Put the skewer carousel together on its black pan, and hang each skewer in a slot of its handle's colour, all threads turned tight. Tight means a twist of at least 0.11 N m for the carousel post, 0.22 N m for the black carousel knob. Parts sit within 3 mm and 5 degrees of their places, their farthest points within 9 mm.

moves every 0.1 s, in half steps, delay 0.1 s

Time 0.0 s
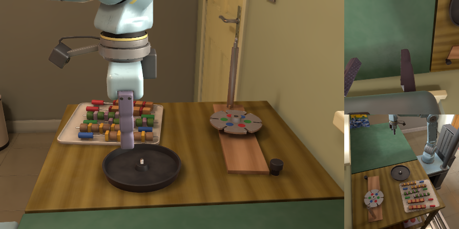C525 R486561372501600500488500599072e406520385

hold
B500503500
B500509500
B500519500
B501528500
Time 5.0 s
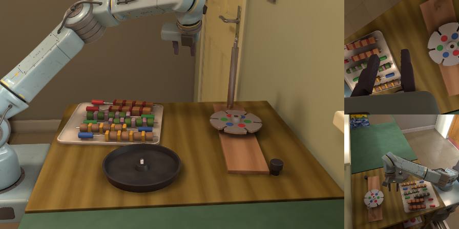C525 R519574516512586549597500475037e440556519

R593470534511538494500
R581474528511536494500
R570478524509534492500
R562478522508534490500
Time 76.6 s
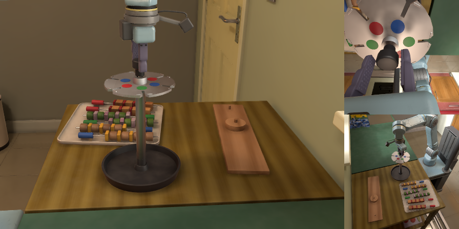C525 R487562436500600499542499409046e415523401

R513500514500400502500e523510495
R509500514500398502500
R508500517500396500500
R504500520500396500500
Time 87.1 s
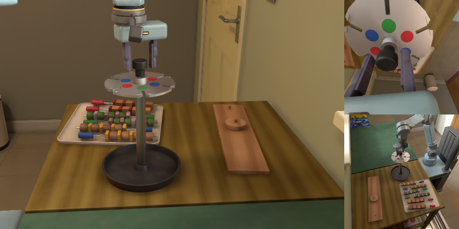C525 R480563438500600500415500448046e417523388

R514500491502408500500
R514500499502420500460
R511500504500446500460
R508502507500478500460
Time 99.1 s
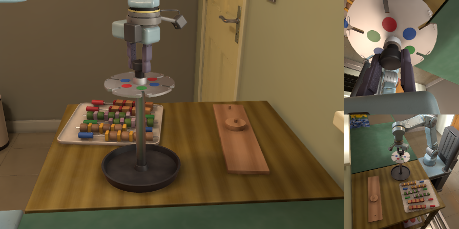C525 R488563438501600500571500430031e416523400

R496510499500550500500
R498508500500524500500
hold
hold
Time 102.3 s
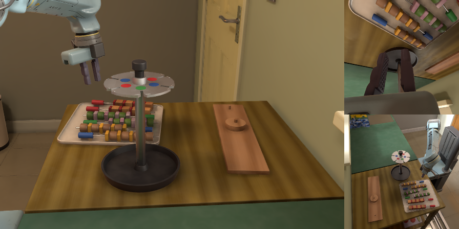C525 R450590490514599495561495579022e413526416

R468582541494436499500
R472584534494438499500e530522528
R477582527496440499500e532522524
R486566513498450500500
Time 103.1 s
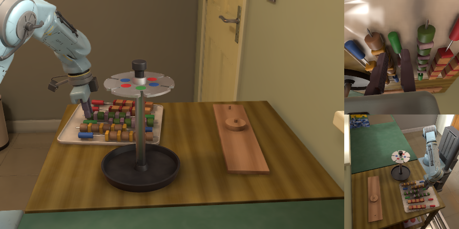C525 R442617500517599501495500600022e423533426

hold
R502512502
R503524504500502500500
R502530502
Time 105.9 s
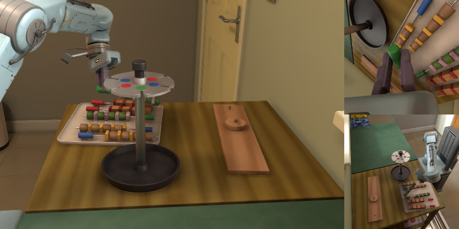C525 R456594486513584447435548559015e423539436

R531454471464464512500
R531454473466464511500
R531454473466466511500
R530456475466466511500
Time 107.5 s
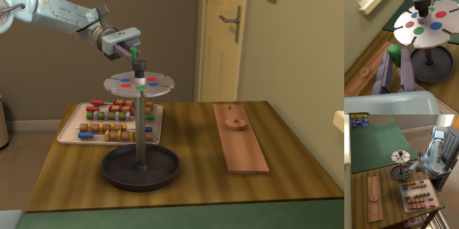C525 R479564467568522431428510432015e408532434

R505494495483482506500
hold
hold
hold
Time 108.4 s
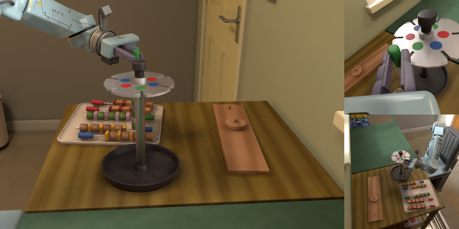C525 R481563460575517436435500424015e406527425

R504506473
R504504479
R503502485
R501502494
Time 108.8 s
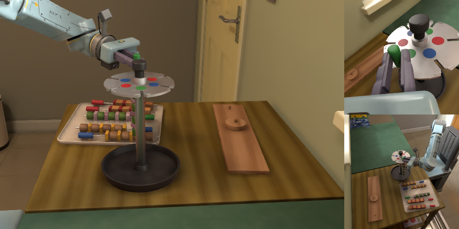C525 R482564454575517436435500424015e405525421

hold
hold
hold
R500502500
R500506498500500500510
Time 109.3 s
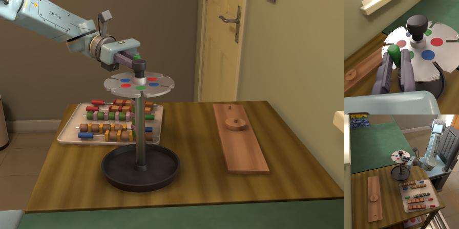C525 R482565453575517436435500424015e405525421

R500506498500500500508
hold
hold
hold
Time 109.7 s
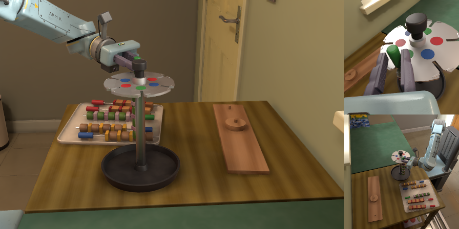C525 R482566453575517436435500424023e405525421

R496498501
R489498504
R478492513
R468490525500498502500
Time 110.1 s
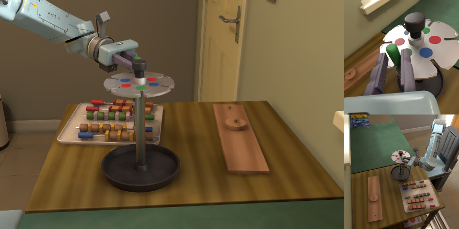C525 R480565454575517436435500424023e405525421

R451500541504488509500
R435518550508478519500
R432540545509474523500
R438560537509474525500
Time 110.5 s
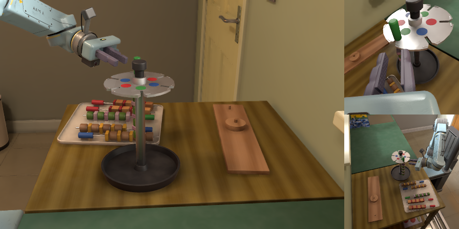C525 R468567462580527446445497417023e401524420

R443576530509474525500
R448584523509474525500
R451588518509472525500
R452588516509474525500
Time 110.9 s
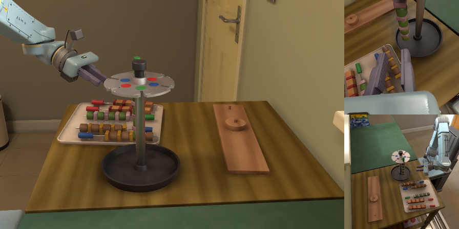C525 R456584469582544465464494407023e398522417

R452590516509474525500
R454590516509474525500
R456586513511474524500
R462580514511474522500
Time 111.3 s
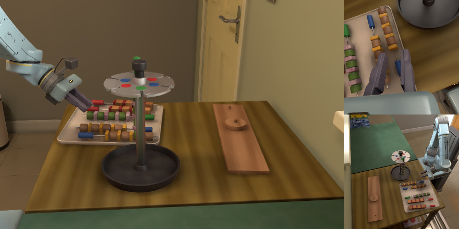C525 R446604472578560485484496401023e398522417

R478562511508478519500
R491542508505484515500
R498520502
R500506500
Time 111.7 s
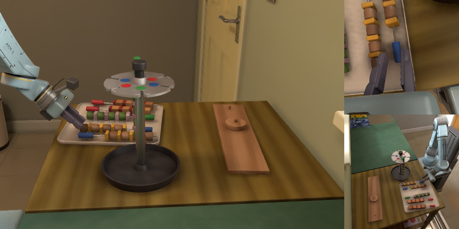C525 R441616474571570499499500400023e400523417

hold
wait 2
R504512501
R507526503
R509532504e524514519
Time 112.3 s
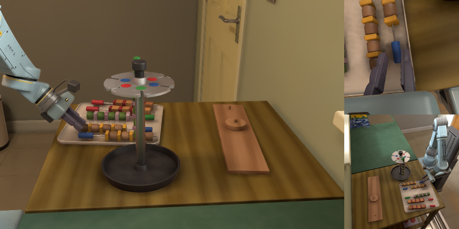C525 R442618474571570499499500400023e401523418

R507530503e524512517
R506524501
R504516501500500500494
R502508502
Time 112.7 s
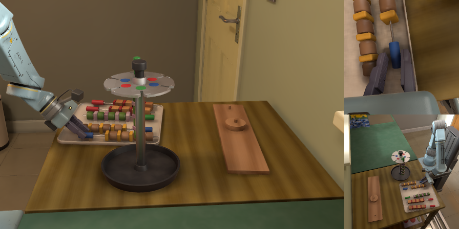C525 R444624475571570499499500400023e405526422

R500502502500500500477
R498500502
hold
hold
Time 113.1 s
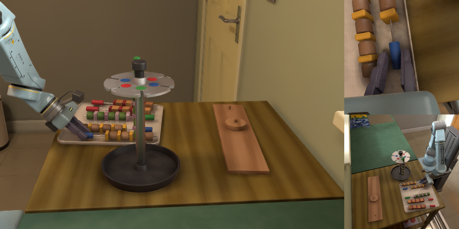C525 R444624475571570499499500400019e406526423

hold
hold
hold
hold
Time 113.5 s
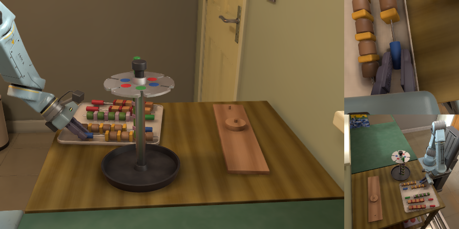C525 R444624475571570499499500400015e406526423

R500498500
R500486500
R502472502500502502500
R507454505506506507500
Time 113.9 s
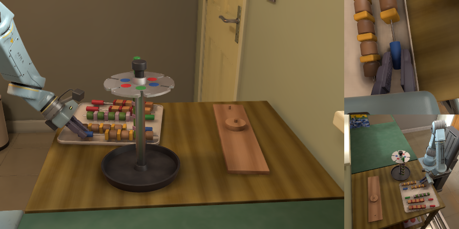C525 R444622475571571499499500400015e405526422

R514444507511510514500
R536434515515512521500
R560428524516514527500
R576430529516516527500
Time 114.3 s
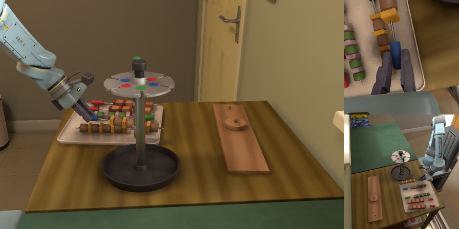C525 R449609478560580500490507401015e403522414

R581434528515516523500
R586440523515514521500
R590446518515512521500
R592450511515514521500
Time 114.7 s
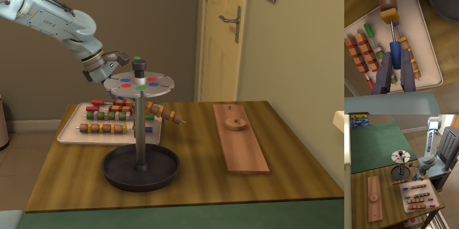C525 R468595484544590504477515404015e410524412

R597454506515514523500
R599460496515516525500
R597464486516516527500
R594468470518516527500
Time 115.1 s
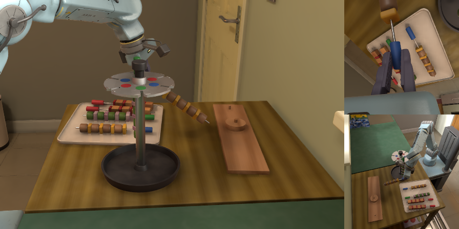C525 R489585484527596510463520409015e425530413

R589474455518518529500
R579476439519520531500
R570482426519520533500
R551482414519520533500
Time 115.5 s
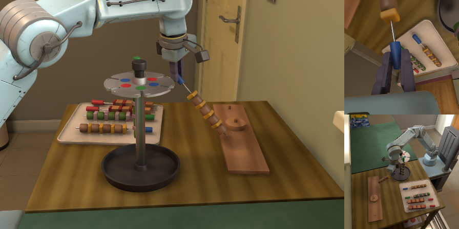C525 R507580473506597522446521419015e441539411

R537480404521520532500
R520476398521520532500
R507474398519518533500
R494466403519520533500
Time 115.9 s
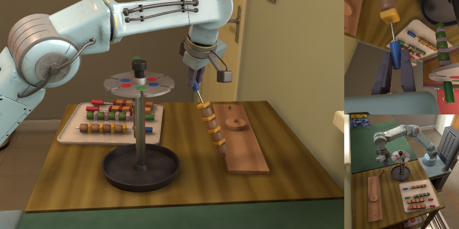C525 R514575452486592538429517431015e449543399

R482460412519520533500
R471456428519520533500
R467458448519518533500
R468470474516514527500
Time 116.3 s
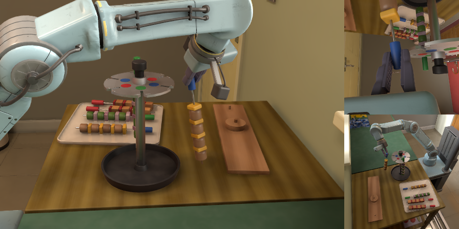C525 R510566434471579554417507445015e449541385

R474482493512510520500
R486492503506506511500
R496498501501502504500
hold
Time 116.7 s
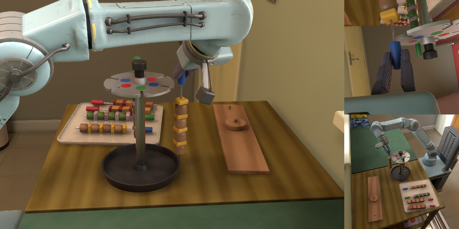C525 R506563432465571562413500451015e445539380

hold
R483502506
R468506513
R462506514
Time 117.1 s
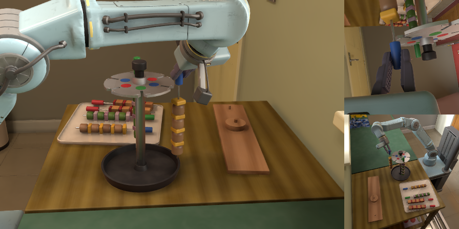C525 R503563433465571561413500451015e444538380

R471506510
R479504506
R485502505
R493502504
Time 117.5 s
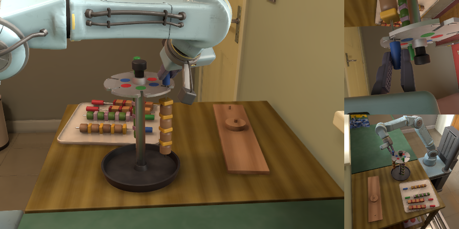C525 R497565435465571561413500451015e438533380

hold
R500500500
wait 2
R498504500
R498510500500500500510
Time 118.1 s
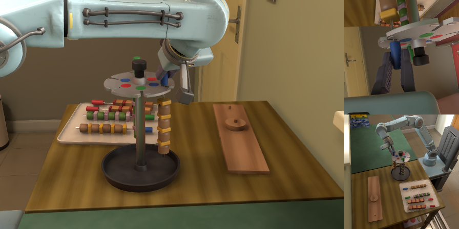C525 R496565435465571561413500451015e437533380

R498508500500500500508
R500502500
hold
R500498498
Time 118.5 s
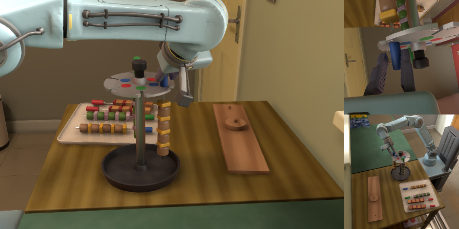C525 R496566435465571561413500451023e436532380

R499496496
R500492490
R505480483
R510468480500504500500
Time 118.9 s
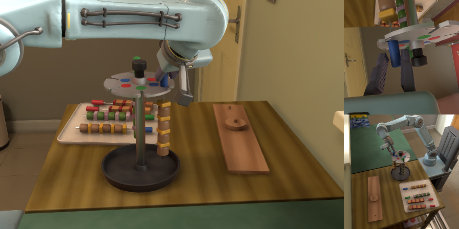C525 R496565434465571561413500451023e436532380

R511460496495522505500
R506458517488542509500
R492456551484552510500
R481460575484552510500
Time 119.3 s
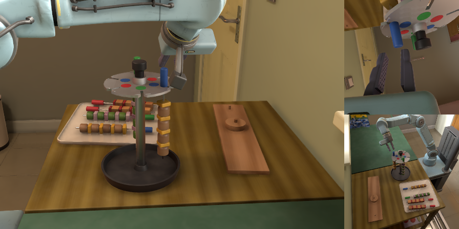C525 R498556435476573563405494471023e434531381

R472472592486548509500
R465484599486548509500
R459498598488546509500
R459510596488542509500
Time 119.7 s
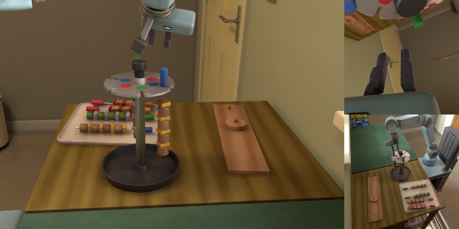C525 R491551455493579561401486508023e422525391

R456522595488540509500
R454532593489538506500
R451540588489538506500
R450546584489538508500
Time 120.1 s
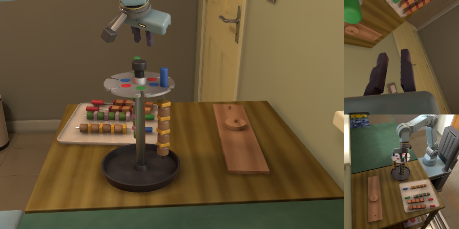C525 R481556476506584554409482538023e414523399

R450552582489536508500
R451558578489536506500
R450560576489534506500
R450562576491534506500
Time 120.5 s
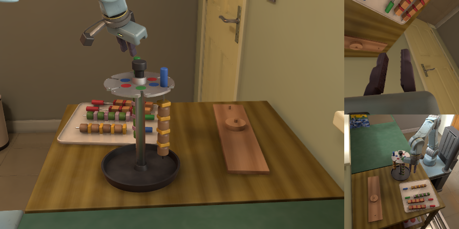C525 R470568493514589544424482562023e411523407

R452564573491534506500
R452564573489534506500
R453564571489536506500
R452568571489536508500
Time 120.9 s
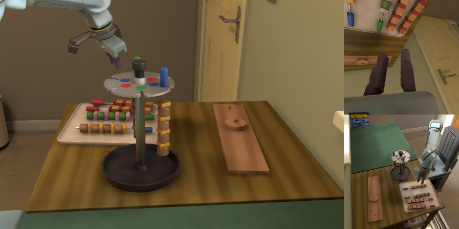C525 R459582509520592533443484580023e410526419

R453566571491536508500
R456568573489538506500
R456568573487540507500
R457570570488542509500
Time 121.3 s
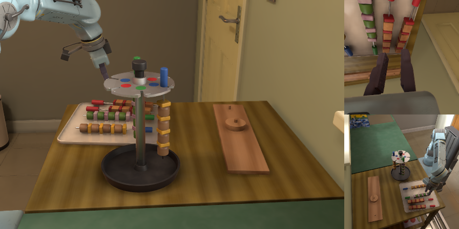C525 R449597525522596519468489594023e409534438

R464574563488546509500
R470576551488548509500
R480564531489540506500
R490548512491530506500
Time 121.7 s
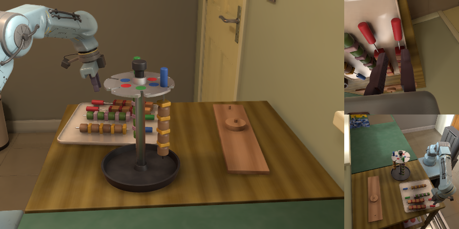C525 R441613538519598502503497600023e407550458

R498524500496516503500
hold
hold
hold
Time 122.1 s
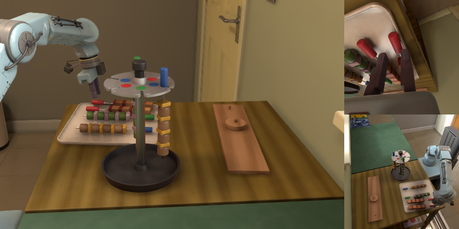C525 R440617538518598498513500599023e407555463

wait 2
R503512504
R505526505
R502530502
R502528498
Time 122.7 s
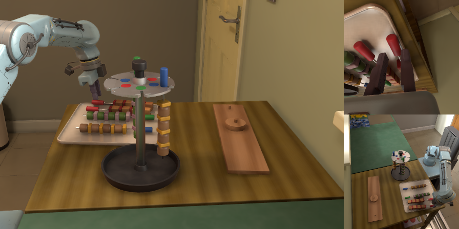C525 R441620539518598498513500599023e407557464

R500522498
R500518500500500500494
R500508498
R499504496498500502479
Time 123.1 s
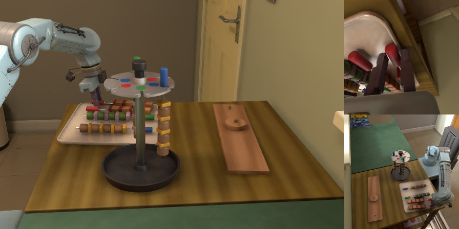C525 R441625539518598498513500599022e408557464

hold
hold
hold
R500502498500498500500
